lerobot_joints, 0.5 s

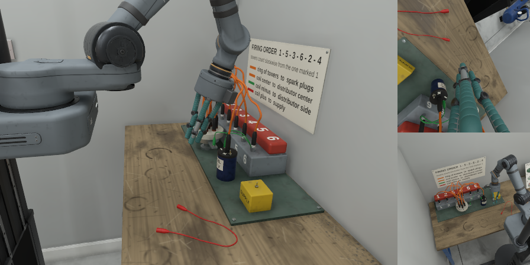R joints -4 -13 34 123 3 47 75, 420 126 196, -32 8 -94, -94 -13 31, 24. Torso joints 942. Base. Camera 237 -613 515, 24 90 -37, 97 -25 3
{"j1.pos": -4.0, "j2.pos": -12.8, "j3.pos": 34.3, "j4.pos": 123.3, "j5.pos": 3.3, "j6.pos": 46.8, "j7.pos": 74.7, "grip.pos": 18, "t1.pos": 942.1, "forward.pos": 0.0, "left.pos": 0.0, "turn_left.pos": 0.0}

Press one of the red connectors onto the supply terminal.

{"j1.pos": 12.7, "j2.pos": -6.1, "j3.pos": 44.5, "j4.pos": 117.3, "j5.pos": 10.3, "j6.pos": 61.2, "j7.pos": 37.3, "grip.pos": 18, "t1.pos": 942.0, "forward.pos": 0.0, "left.pos": -0.1, "turn_left.pos": 0.0}
